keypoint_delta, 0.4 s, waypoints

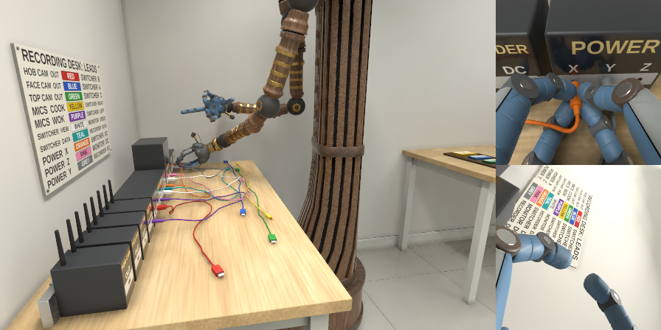R -221 79 1543, -32 -7 -95, -18 -98 13, 26, tips 0 -23 163, 146 0 158, 0 23 163, -146 0 158. L -392 391 1598, -91 41 -11, -37 -65 67, 8, tips 0 12 178, 16 0 176, -1 -16 176, -12 0 175. Base. Camera 436, -1 25 97, 100 3 0

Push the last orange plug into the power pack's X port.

R500500500500505500498496501t500499499i500500500m500500500r501500500 L495500498505511496501500506t500490495i489500495m501513494r508500495 B500500500
